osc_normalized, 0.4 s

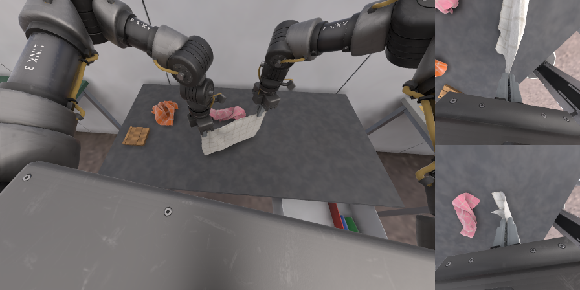R 577 -71 1048, 0 1 -100, -83 -56 0, 2. L 426 135 1048, 0 -1 -100, -83 -56 0, 2. Base. Head 12 60. Camera 115 14 1524, 49 10 -87, 21 -98 0

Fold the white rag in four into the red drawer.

[-0.174, -0.126, -0.186, 0.000, 0.000, 0.000, 1.00, -0.171, -0.128, -0.183, 0.000, 0.000, 0.000, 0.99, 0.000, 0.000, 0.000, 0.000, 0.000]
